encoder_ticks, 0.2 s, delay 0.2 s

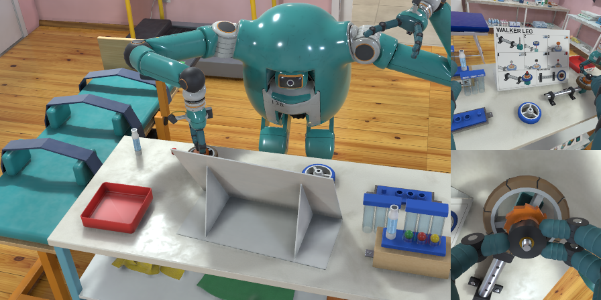R joints 108 74 -68 104 -80 95 32, 503 -231 103, 0 -1 -100, -92 -40 1, 25, tips 0 -22 129, 12 20 131, -12 20 131. L joints 22 70 84 141 -69 81 -60, 317 305 374, 84 -51 -19, -50 -86 11, 126, tips 0 75 145, 12 -74 147, -12 -74 147. Torso joints 394. Base. Camera 1863 209 1128, -78 -21 -59, -20 98 -8
3279,2892,1276,3232,1140,3129,2412,25,0,-22,129,12,20,131,-12,20,131,2300,2849,3006,3655,1260,2973,1371,126,0,75,145,12,-74,147,-12,-74,147,394,0,0,2048

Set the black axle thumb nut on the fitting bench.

3254,2885,1313,3235,1129,3149,1815,10,0,-3,119,12,5,122,-12,3,122,2300,2848,3006,3656,1261,2974,1371,126,0,75,145,12,-74,147,-12,-74,147,395,0,0,2048
